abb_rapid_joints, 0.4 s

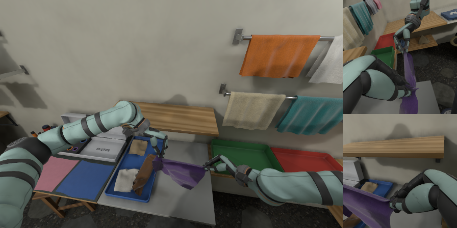R joints 74 72 -104 133 153 34 -22, 370 -83 312, -4 80 -60, 100 5 0, 0, tips 15 37 105, 18 44 106, 4 35 104. L joints 53 56 -47 109 131 -79 17, 366 95 364, -44 -18 -88, -37 93 0, 0, tips 14 -34 105, 18 -43 106, 3 -37 105. Torso joints 400. Base. Head 9 36. Camera 86 13 768, 80 12 -59, 15 -99 0
T_ROB_R: MoveAbsJ [73.7,71.5,-104.1,133.4,152.6,33.6,-22.2], vmax, fine, tool0;
T_ROB_R: g_MoveTo 0.0;
T_ROB_R: Set_thumb [14.7,37.0,104.8];
T_ROB_R: Set_index [18.1,43.8,106.0];
T_ROB_R: Set_middle [3.9,35.3,103.9];
T_ROB_L: MoveAbsJ [53.2,56.4,-46.7,109.2,131.3,-78.8,17.1], vmax, fine, tool0;
T_ROB_L: g_MoveTo 0.0;
T_ROB_L: Set_thumb [13.9,-34.0,105.4];
T_ROB_L: Set_index [18.2,-43.2,105.8];
T_ROB_L: Set_middle [3.1,-37.1,105.3];
Set_torso [400.0];
Set_base [0.0,0.0,0.0];
Set_head [8.5,35.6];

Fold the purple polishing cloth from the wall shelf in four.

T_ROB_R: MoveAbsJ [93.2,66.7,-122.2,138.5,159.8,45.8,-30.7], vmax, fine, tool0;
T_ROB_R: Set_thumb [16.8,67.6,88.1];
T_ROB_R: Set_index [15.4,21.6,94.7];
T_ROB_R: Set_middle [5.0,27.7,99.2];
T_ROB_L: MoveAbsJ [51.0,50.2,-49.2,105.0,134.0,-86.6,7.1], vmax, fine, tool0;
T_ROB_L: Set_thumb [17.0,-66.6,88.0];
T_ROB_L: Set_index [15.3,-21.8,94.8];
T_ROB_L: Set_middle [4.8,-27.2,98.5];
Set_base [0.1,0.0,0.0];
Set_head [8.5,35.7];
